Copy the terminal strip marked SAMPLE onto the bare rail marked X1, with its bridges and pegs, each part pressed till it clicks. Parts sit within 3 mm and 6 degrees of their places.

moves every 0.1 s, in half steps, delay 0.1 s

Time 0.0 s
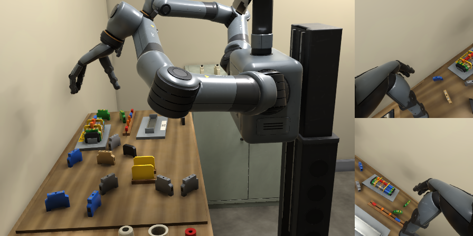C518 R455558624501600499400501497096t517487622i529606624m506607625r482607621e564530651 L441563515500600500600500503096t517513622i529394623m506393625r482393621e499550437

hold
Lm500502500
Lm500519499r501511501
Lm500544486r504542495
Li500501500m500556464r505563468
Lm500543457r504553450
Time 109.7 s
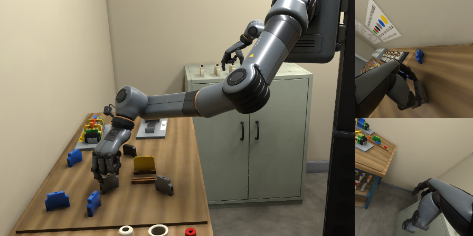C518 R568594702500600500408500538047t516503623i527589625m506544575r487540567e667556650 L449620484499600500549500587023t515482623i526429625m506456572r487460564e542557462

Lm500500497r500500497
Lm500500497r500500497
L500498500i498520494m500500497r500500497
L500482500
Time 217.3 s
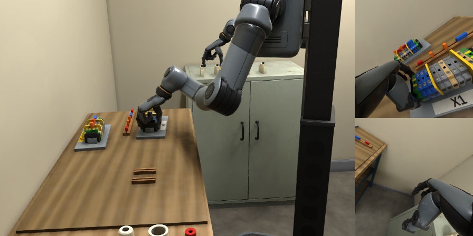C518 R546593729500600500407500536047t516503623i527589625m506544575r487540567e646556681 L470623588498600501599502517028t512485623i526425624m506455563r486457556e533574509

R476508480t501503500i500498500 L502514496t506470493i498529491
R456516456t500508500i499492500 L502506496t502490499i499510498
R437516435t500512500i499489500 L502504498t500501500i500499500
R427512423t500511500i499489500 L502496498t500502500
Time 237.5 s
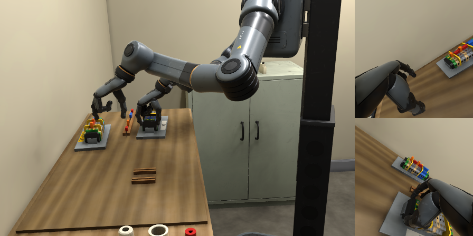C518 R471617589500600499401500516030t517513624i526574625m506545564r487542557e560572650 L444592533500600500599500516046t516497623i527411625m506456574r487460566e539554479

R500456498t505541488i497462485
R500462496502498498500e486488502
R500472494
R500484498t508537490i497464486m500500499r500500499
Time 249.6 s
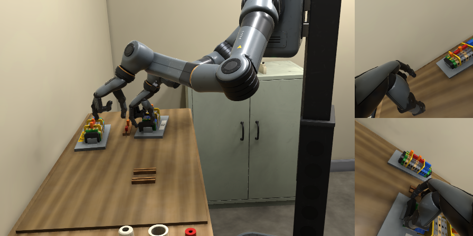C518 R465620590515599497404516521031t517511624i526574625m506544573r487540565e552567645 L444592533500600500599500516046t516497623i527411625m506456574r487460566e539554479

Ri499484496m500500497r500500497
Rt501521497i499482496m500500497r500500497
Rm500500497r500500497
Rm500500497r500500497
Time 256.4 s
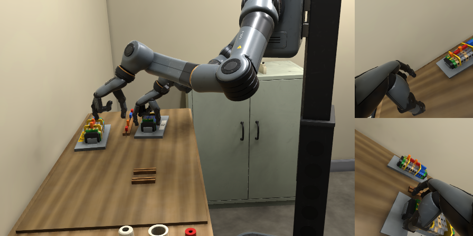C518 R469617590500600498403500522044t516505623i527588625m506543572r487540565e557571651 L444592533500600500599500516046t516497623i527411625m506456574r487460566e539554479

R500426500i500499500
R500436498m500500501
R502454498m500500501
R500474500
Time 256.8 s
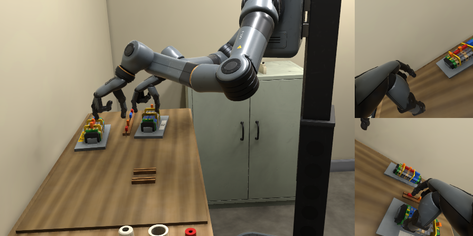C518 R469604590500600498403500522044t516505623i527587625m506544574r487540566e556569651 L444592533500600500599500516046t516497623i527411625m506456574r487460566e539554479

hold
hold
hold
R482494518500504500500t500505500i499495500
R460492540502508500500t500511500i499490500
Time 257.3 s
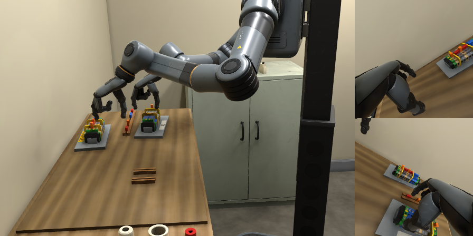C518 R468603590500600498403500522044t516505623i527587625m506544575r487540566e555568651 L444592533500600500599500516046t516497623i527411625m506456574r487460566e539554479

R441502559502512500500t500511500i499489500e478478510
R431520569502514500500t500509500i499496500e476476508
R433542567502512500500t500501500i499496500
R443558557502510500500t501500500
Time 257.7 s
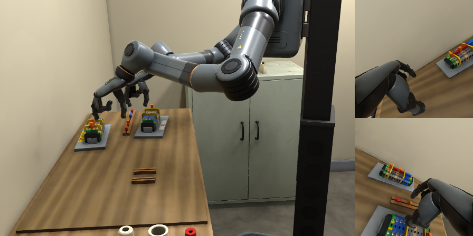C518 R455605603500600499405500531027t517517623i526577625m506544575r487540566e550564652 L444592533500600500599500516046t516497623i527411625m506456574r487460566e539554479

R466558536502508500500t500501500
R484548516i500496499
R496530504t500507499i499493498m500500498r500500498
Rt500502500i500501500m500500501r500500501
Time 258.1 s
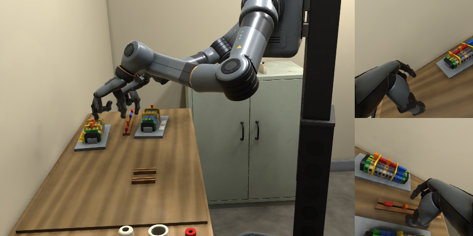C518 R449616610501600500406501535024t517517623i526573625m506544575r487540566e549563649 L444592533500600500599500516046t516497623i527411625m506456574r487460566e539554479

R502502500m500500501r500500501
Ri500504501m500500501
hold
hold
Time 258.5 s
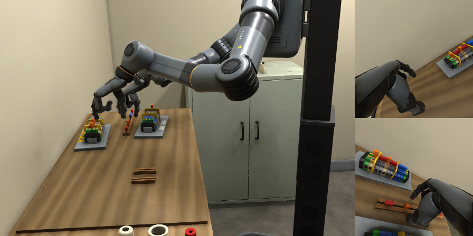C518 R449617610500600500406500535023t517519623i526574625m506544575r487540567e549564650 L444592533500600500599500516046t516497623i527411625m506456574r487460566e539554479

R492516504498500500500t500505500i499495500
R484532508496500502500
R488536506t500505500i499495500
R496530504t500504500i499494500
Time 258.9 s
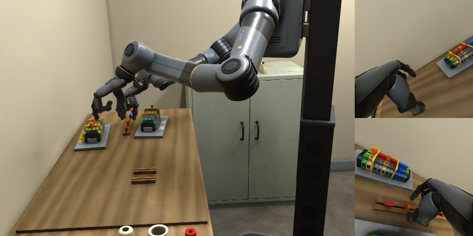C518 R447622610500600499406500535017t517523623i526569625m506544575r487540567e549563648 L444592533500600500599500516046t516497623i527411625m506456574r487460566e539554479

R500518500t500504500
Rt500504500i499494500
Rt500504500i499494500
Rt500504500i499494500
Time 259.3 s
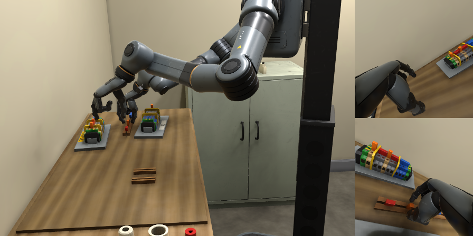C518 R447624610500600499406500535009t517528624i525562625m506544575r487540567e549564647 L444592533500600500599500516046t516497623i527411625m506456574r487460566e539554479

Rt500504500i499494500
Rt500504500i499494500
Rt500504500i499494500
Rt500505500i499493499
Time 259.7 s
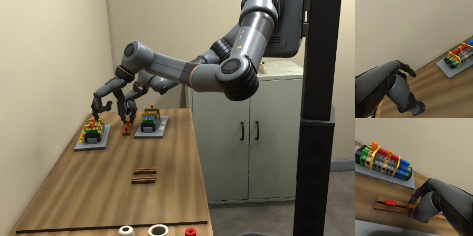C518 R447624610500600499406500535001t517532624i524556626m506544575r487540567e549564647 L444592533500600500599500516046t516497623i527411625m506456574r487460566e539554479

Rt500501500i500497499
Rt501504498i500494497m500500499r500500499
Rt501509497i499490496m500500497r500500497
Rt501511496i499489495
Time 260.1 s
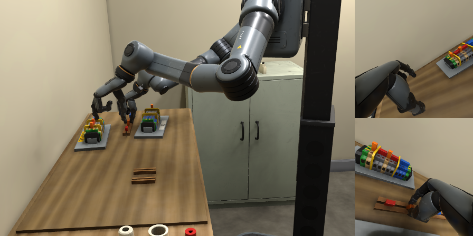C518 R447624610500600499406500535000t516533623i524554625m506544574r487540566e549564647 L444592533500600500599500516046t516497623i527411625m506456574r487460566e539554479

Rm500500497r500500497
Rt502510497m500500497r500500497
Rm500500497r500500497
Rm500500497r500500497
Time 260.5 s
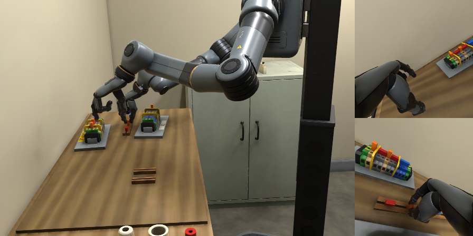C518 R446624610500600499406500535000t516534623i524554625m506544570r487540562e549564647 L444592533500600500599500516046t516497623i527411625m506456574r487460566e539554479

R500496500
R502476500m500500497r500500497
R506452502
R522428502500502500500e504500532
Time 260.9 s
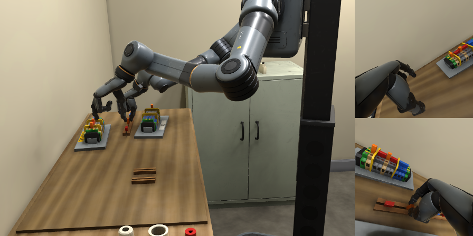C518 R447619610499600498406500535000t516534623i524554625m506544567r487540559e549564649 L444592533500600500599500516046t516497623i527411625m506456574r487460566e539554479

R540418504502506498500t503510497m500500497r500501498e514504540
R566428507502508498500e528514542
R588448507502510498500e539520546
R592472507502510498500t503510498m500501499r500502499e546524541
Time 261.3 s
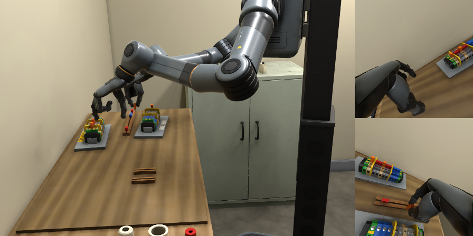C518 R460605612500600499408500540000t516534623i524554625m506544564r487541557e555566658 L444592533500600500599500516046t516497623i527411625m506456574r487460566e539554479

R580494507502510498500e542524526
R548516505
R518526500
R504520498
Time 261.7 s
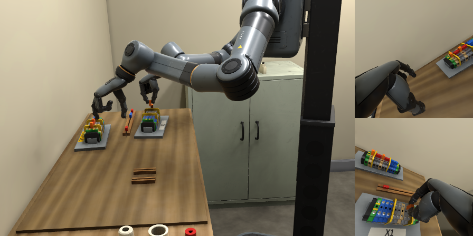C518 R471606613500600500410500544000t516534623i524554625m506545563r486543556e561570662 L444592533500600500599500516046t516497623i527411625m506456574r487460566e539554479

R500508500
hold
hold
hold
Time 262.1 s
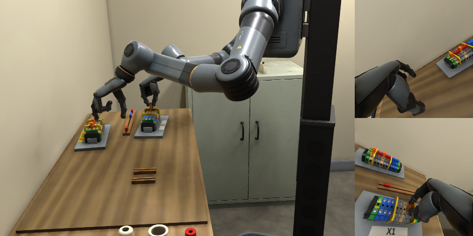C518 R471607613500600500410500544000t516534623i524554625m506545563r486543556e561570662 L444592533500600500599500516046t516497623i527411625m506456574r487460566e539554479

hold
hold
R498502498500504500500
R498502498500506500500
R500502500502506502500
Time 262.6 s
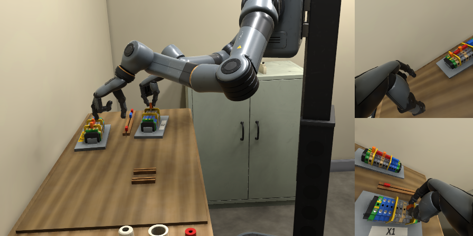C518 R471607613501600500411501546000t516534623i524554625m506545563r486543556e561570661 L444592533500600500599500516046t516497623i527411625m506456574r487460566e539554479

R500504500502506502500
R500504500502506500500t504510497i499489496
R498504498502506500500
R498506498500506500500
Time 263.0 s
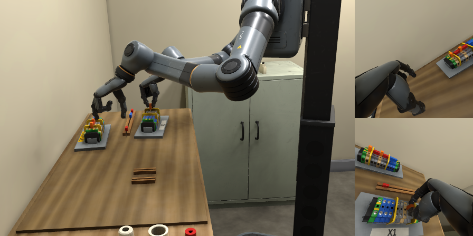C518 R471608613500600501413499550000t516534623i524554625m506545563r486543556e561571659 L444592533500600500599500516046t516497623i527411625m506456574r487460566e539554479

R500508500500504500500
R500508502
R500510500500498500500
R500508500500490500500
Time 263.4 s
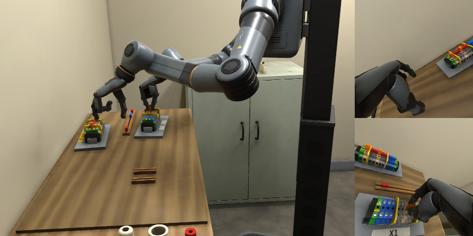C518 R470610612500600502414499552000t517534623i524554625m506545563r486543556e561571658 L444592533500600500599500516046t516497623i527411625m506456574r487460566e539554479

R500504500500482500500
R500500500500484500500
hold
hold
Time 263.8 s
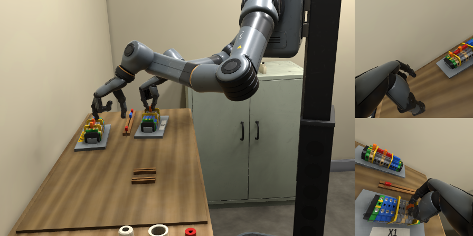C518 R470611612500600502410499543000t517534623i524554625m506545563r486543556e562571661 L444592533500600500599500516046t516497623i527411625m506456574r487460566e539554479

hold
hold
R504504500t501505499i499494498
R508506500t501500500i500499500
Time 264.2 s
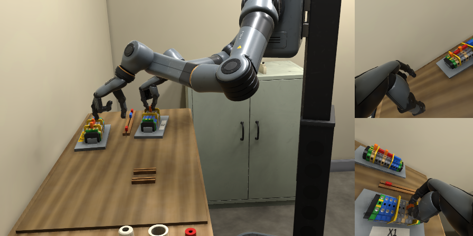C518 R470611612500600502410499543000t517534623i524554625m506545563r486543556e562571661 L444592533500600500599500516046t516497623i527411625m506456574r487460566e539554479

R510506498t500499500i500501500
R512506496t500498500i500501500
R514504496t500498500i500501499
R514504498t500497500i500501499
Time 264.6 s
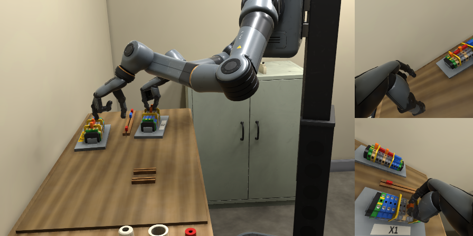C518 R472611612499600501410499543004t517532623i525560626m506545563r486543556e563572661 L444592533500600500599500516046t516497623i527411625m506456574r487460566e539554479

R512504498t500492500i501508498m500499504r500498504
R510502498i501508498m500500506r500497506
R502502498t500496500i501506498m500500506r500498507
R494500500m500500506r500499506
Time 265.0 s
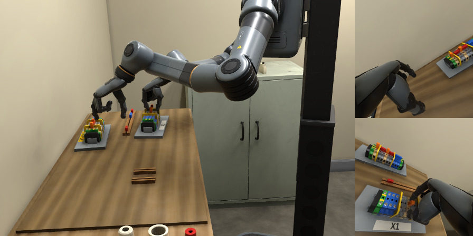C518 R474612612500600502410499543015t517526623i526569625m506544568r487541561e564572661 L444592533500600500599500516046t516497623i527411625m506456574r487460566e539554479

R490490500i500500499m500500505r500500505
R490480502i500498501m500499504
R494474502i500497501
R500474500
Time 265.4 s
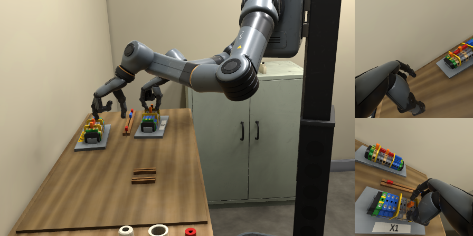C518 R472609612500600502410499543015t517526623i526569624m506544574r487540566e562571661 L444592533500600500599500516046t516497623i527411625m506456574r487460566e539554479

R510482500m500500501e500496508
R516492500
R520498498
R518502498
